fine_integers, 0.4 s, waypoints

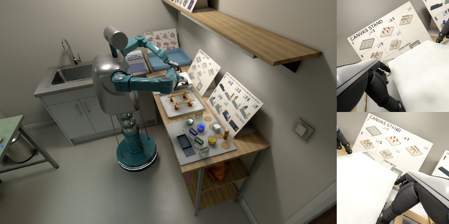R 541 -58 1002, 2 30 -95, 100 -5 0, 72, tips 16 -13 123, 15 105 124, 6 43 74. L 551 151 1011, 0 -23 -97, -100 1 0, 71, tips 9 11 122, 15 -107 123, 6 -43 74. Base. Camera 116 -1264 1832, 17 73 -66, 96 -28 -6
54117,-5823,100154,-21059,-20107,-3327,7213,1625,-1280,12287,1540,10540,12382,589,4327,7419,55083,15126,101092,20836,-21150,2395,7099,918,1090,12187,1488,-10679,12270,633,-4339,7418,0,0,0

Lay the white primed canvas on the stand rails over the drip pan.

52297,-13397,100521,-20910,-20307,-3185,6989,2913,-973,12388,1797,10650,12355,587,4326,7408,52622,6231,101060,20847,-20895,2649,6784,1842,1012,12236,1917,-10101,12504,629,-4388,7364,-2,-9,0
